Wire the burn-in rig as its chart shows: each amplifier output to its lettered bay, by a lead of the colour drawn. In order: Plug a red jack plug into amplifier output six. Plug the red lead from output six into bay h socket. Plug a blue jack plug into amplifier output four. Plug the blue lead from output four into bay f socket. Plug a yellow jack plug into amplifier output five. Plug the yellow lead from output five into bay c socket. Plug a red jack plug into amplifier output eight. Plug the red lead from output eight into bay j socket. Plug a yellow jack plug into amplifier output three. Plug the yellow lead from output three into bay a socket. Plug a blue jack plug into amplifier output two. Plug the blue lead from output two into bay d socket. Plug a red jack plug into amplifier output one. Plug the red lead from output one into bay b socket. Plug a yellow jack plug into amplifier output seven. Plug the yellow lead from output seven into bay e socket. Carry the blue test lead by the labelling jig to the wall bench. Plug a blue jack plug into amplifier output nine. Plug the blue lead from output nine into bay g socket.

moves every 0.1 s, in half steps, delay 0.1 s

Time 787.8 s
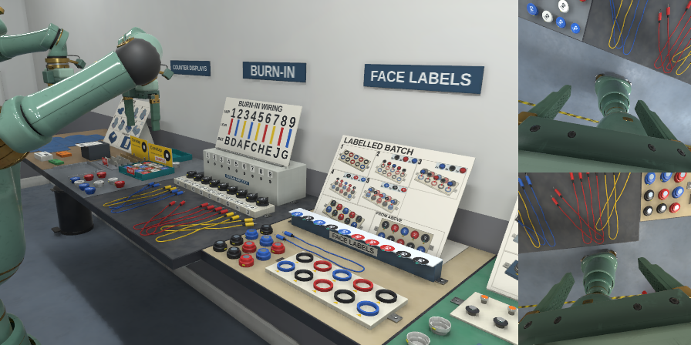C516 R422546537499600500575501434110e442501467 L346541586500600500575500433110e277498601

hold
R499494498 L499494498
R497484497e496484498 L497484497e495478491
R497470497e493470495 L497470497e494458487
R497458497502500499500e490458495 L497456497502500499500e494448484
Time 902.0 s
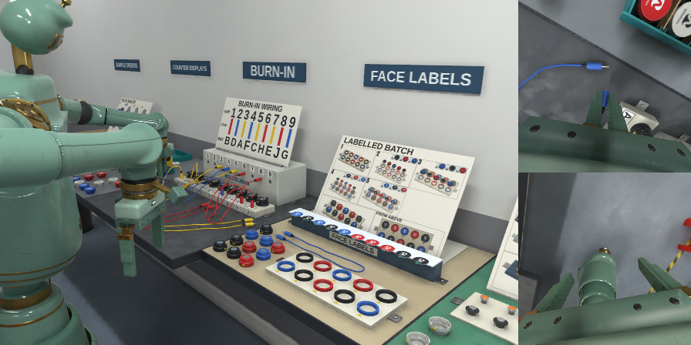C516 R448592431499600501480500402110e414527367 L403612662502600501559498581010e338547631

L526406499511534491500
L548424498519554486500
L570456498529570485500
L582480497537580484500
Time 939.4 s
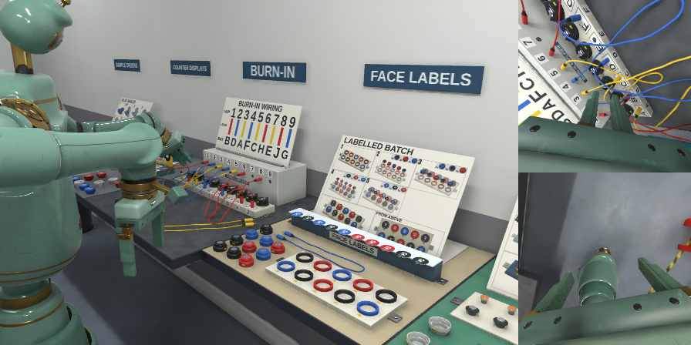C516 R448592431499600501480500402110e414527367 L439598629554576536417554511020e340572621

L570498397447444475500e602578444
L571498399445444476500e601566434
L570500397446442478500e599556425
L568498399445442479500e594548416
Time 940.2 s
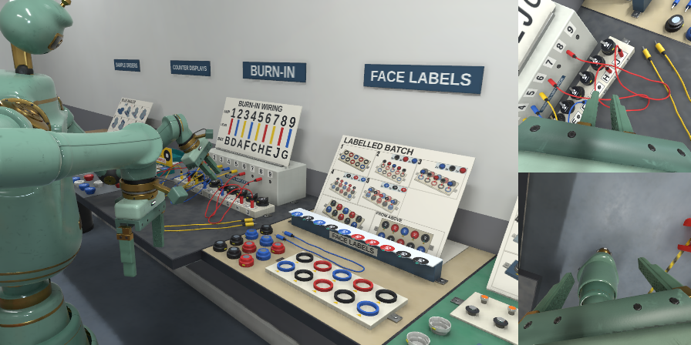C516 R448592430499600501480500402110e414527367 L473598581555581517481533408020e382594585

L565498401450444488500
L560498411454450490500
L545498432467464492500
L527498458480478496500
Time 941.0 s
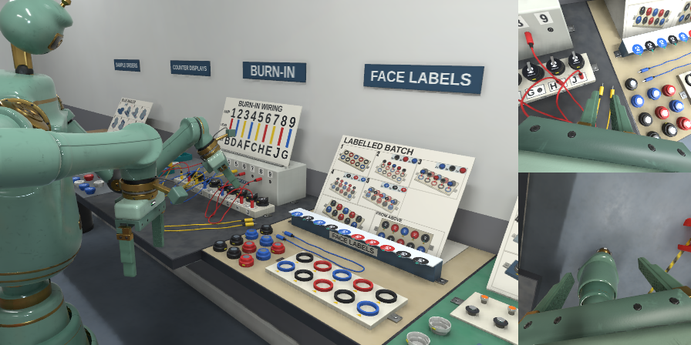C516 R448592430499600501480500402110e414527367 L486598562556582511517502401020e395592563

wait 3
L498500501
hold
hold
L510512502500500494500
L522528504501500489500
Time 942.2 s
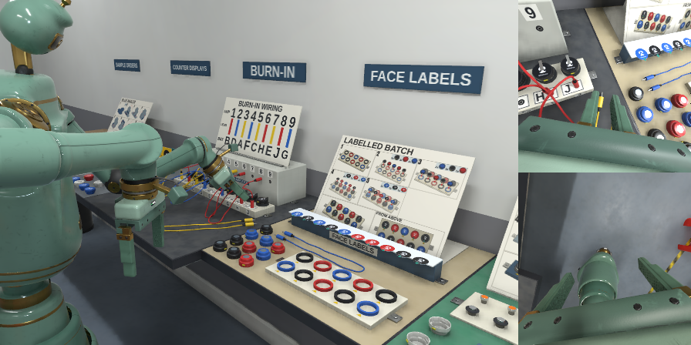C516 R448592430499600501480500402110e414527367 L493613563567573513518502402020e389595570

L503548500
L500526500
hold
hold
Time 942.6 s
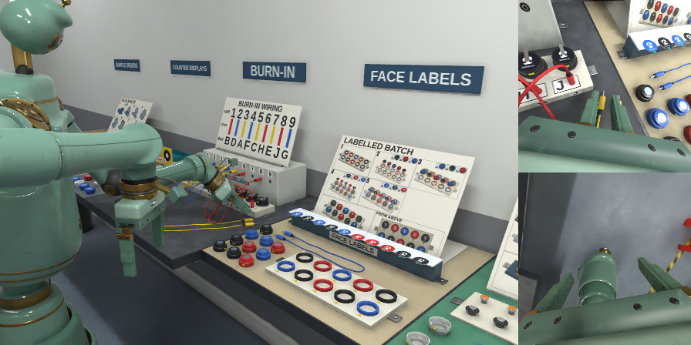C516 R448592430499600501480500402110e414527367 L494620563569571514518502402020e387596570

hold
L498516501
L498530501e492502509
L499532498
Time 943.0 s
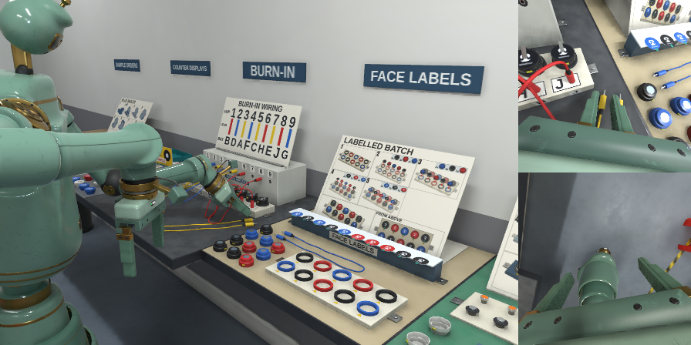C516 R448592430499600501480501402110e414527367 L494624564569571514517502402020e386597571

L499524498
L499516498
L500510500499502498479
hold
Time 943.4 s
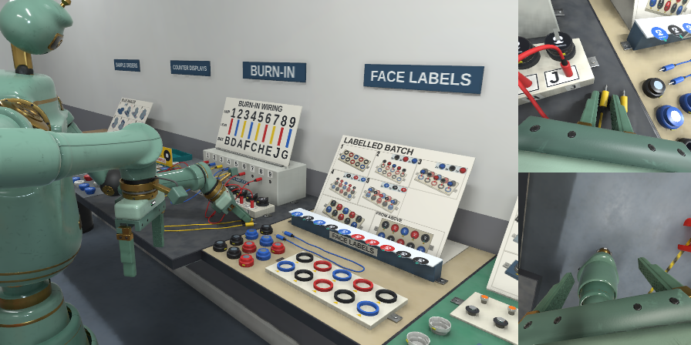C516 R448592430499600501480501402110e414527367 L494628563570571513517501401011e386597571

L498502501500500500500
hold
L498500501
L499488498
L500474494
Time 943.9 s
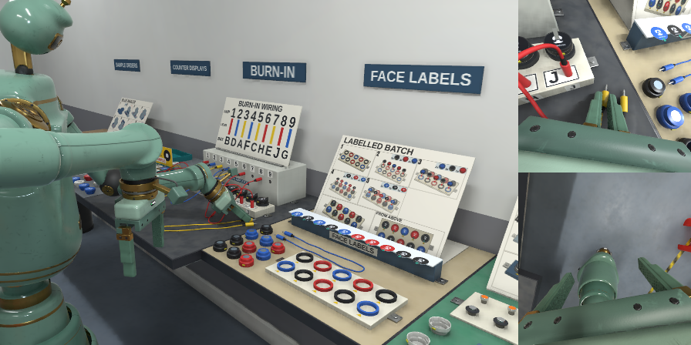C516 R448592430499600501480500402110e414527367 L494627563570571513517502401010e385597571

L505462475
L509456455
L511448451
L508438461
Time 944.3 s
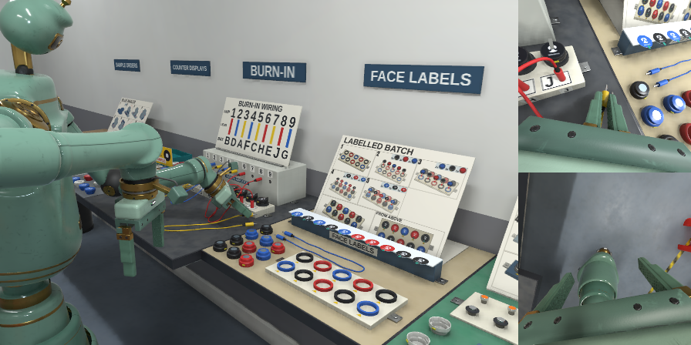C516 R448592430499600501480500402110e414527367 L496617555570571513517502401010e389596566

L502418487498496501500
L497406518500488503500
L491424560498468504500e528478489
L487450598498450504500
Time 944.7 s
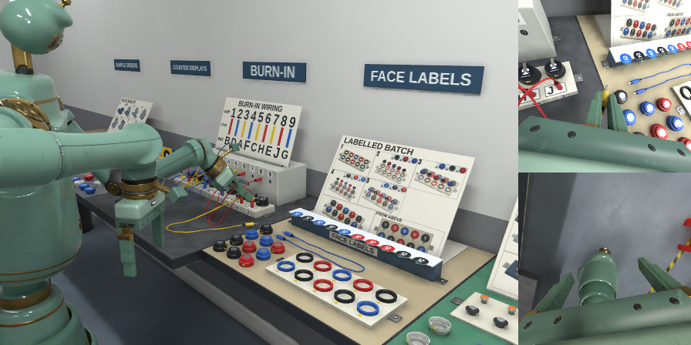C516 R448592430499600501480501402110e414527367 L495600559566572520528501404010e395592562

L484476619501442502500
L481494628504444499500
L481498630503458497500
L484498628503476497500e492494558
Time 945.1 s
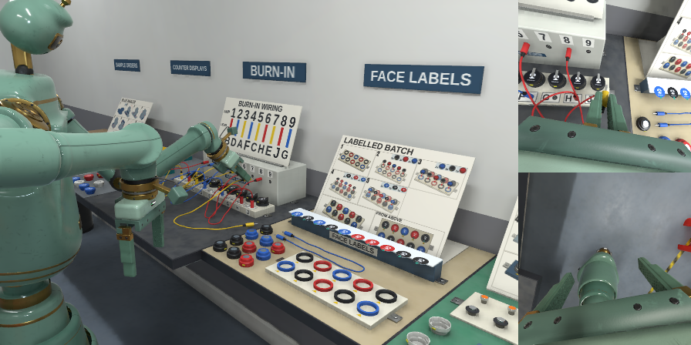C516 R448592430499600501480501402110e414527367 L492596583555572543560501420010e397590564

L485500624e486492570
L485502617e484492570
L489514591
L493528565
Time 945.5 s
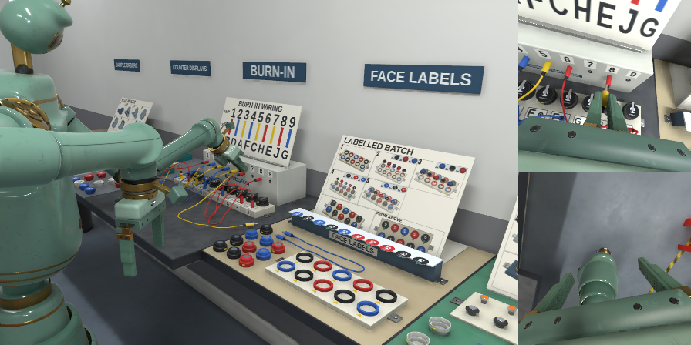C516 R448592431499600501480501402110e414527367 L489597609553571547565502424011e394588579

L497544537
L503552516
L505536506
L504516505
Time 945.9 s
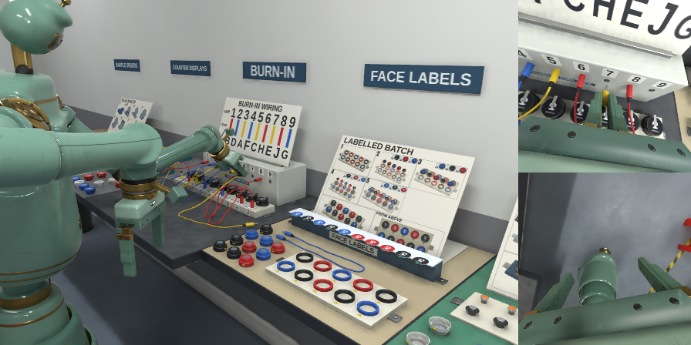C516 R448592430499600501480500402110e414527367 L489607616553571547565502424011e391589582

L503506503
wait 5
L499498498
hold
hold
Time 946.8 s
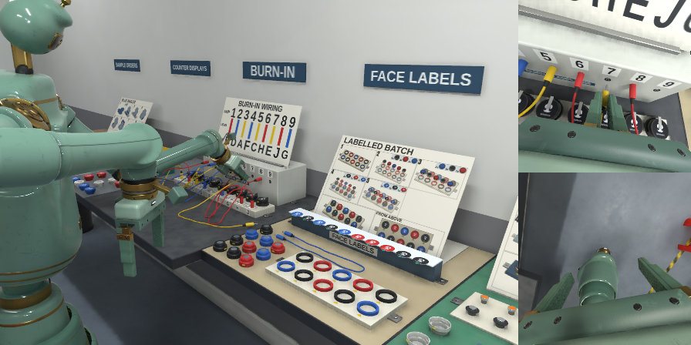C516 R448592430499600501480500402110e414527367 L490608616553571547565502424011e392588582

hold
L505498506500498500500
L512496511
L516496513
L519498516
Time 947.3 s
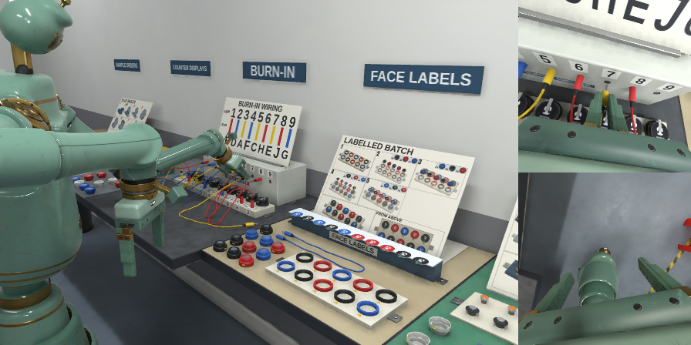C516 R448592430499600501480500402110e414527367 L492608618552571548566502425011e394586582

L520498517
L521500519
L520500517
L515500511
